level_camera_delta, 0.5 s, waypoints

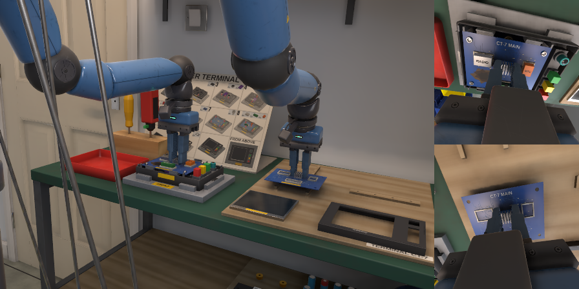R 227 306 956, 9 98 19, 90 0 -43, 19. L -90 289 979, 0 100 0, 89 0 -46, 19. Base. Camera 357, 1 25 97, 100 -4 0

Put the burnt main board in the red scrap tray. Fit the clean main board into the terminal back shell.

R451442503500500500481 L451458518500499500481 B500500500
